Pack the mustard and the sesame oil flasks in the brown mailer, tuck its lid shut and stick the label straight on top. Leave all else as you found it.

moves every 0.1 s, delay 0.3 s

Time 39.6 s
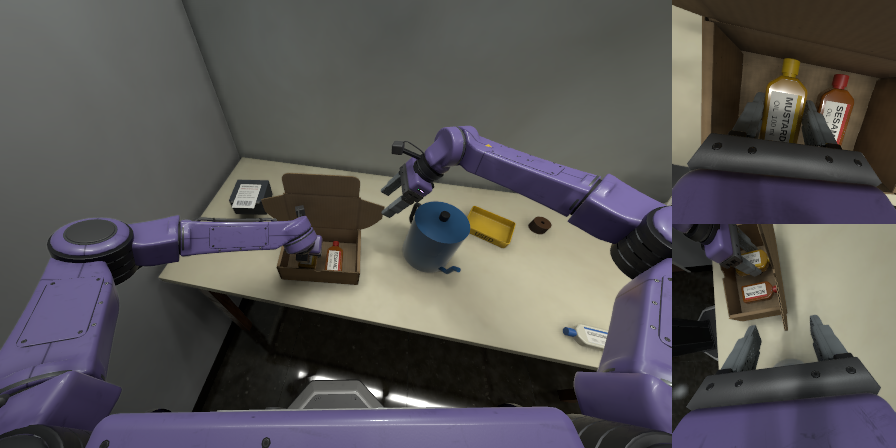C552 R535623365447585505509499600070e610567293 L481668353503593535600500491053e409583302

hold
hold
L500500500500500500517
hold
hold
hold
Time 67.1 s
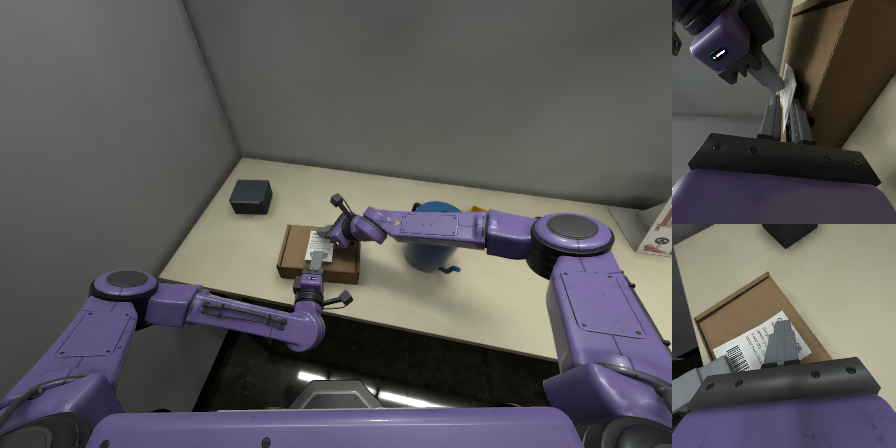C552 R489653362436567538551499586000e592583304 L489651341509521597498598479013e407607292

L498494479e495504494
L495491469e492505492
R500503499 L491489466
R500497494 L481489472
R499492488 L472489481
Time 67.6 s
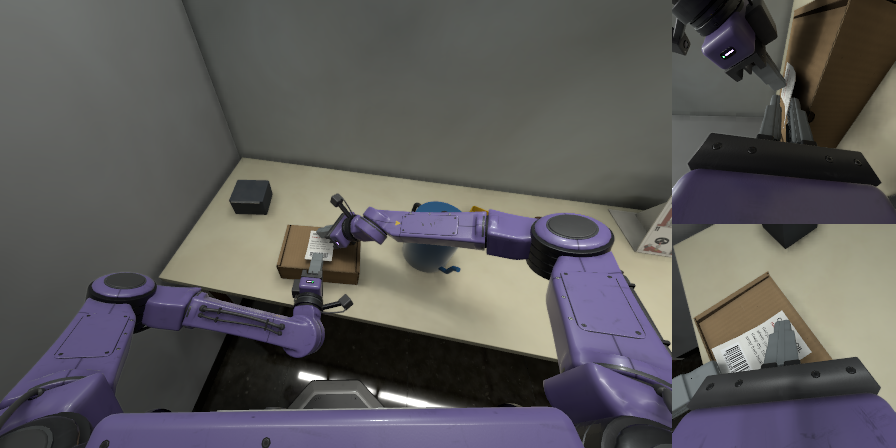C552 R489653362436567538551500586000e592583304 L489649339509521597498598479013e406608291

R498493479 L466490489
R497497472 L467491493
R498505475 L477494496
R499509484
R499509493 L496499500
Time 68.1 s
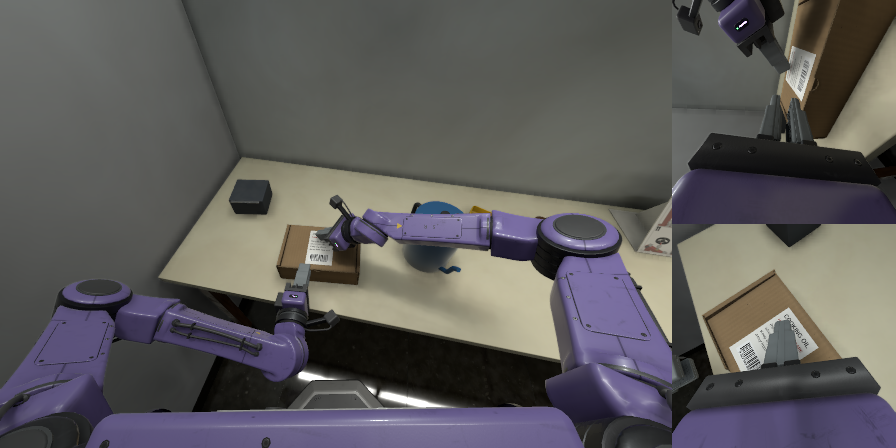C552 R489651357436567538551500586000e594582303 L480645328509521597498598479013e398605286

R500505498
R500497493
R499492487
R498493478
R497498473
